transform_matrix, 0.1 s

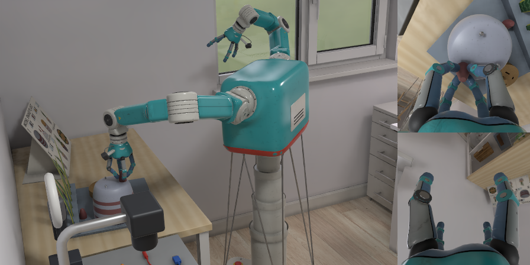R 328 -279 434, 65 1 -76, 53 72 46, 126, tips 0 -73 123, 72 0 123, 0 72 123, -72 0 123. L 341 550 162, 0 1 -100, 67 74 1, 18, tips 0 17 123, 18 0 122, 0 -14 122, -12 0 121. Base. Camera -674 1853 920, 44 -82 -35, -89 -46 -5
right matrix: -0.553 0.527 0.645 0.328 0.698 0.716 0.013 -0.279 -0.455 0.458 -0.764 0.434; gripper: 0.126; thumb: 0.000 -0.073 0.123; index: 0.072 0.000 0.123; middle: 0.000 0.072 0.123; ring: -0.072 0.000 0.123
left matrix: -0.738 0.675 0.002 0.341 0.675 0.738 0.011 0.550 0.006 0.009 -1.000 0.162; gripper: 0.018; thumb: 0.000 0.017 0.123; index: 0.018 0.000 0.122; middle: 0.000 -0.014 0.122; ring: -0.012 0.000 0.121
base: 0.000 0.000 0.000

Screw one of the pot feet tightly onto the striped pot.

right matrix: -0.553 0.527 0.645 0.329 0.698 0.716 0.012 -0.278 -0.456 0.457 -0.764 0.434
left matrix: -0.408 0.913 0.006 0.342 0.913 0.408 0.009 0.553 0.006 0.009 -1.000 0.159; gripper: 0.003; thumb: 0.000 0.000 0.113; index: -0.002 0.001 0.111; middle: 0.000 0.008 0.108; ring: 0.010 0.001 0.108
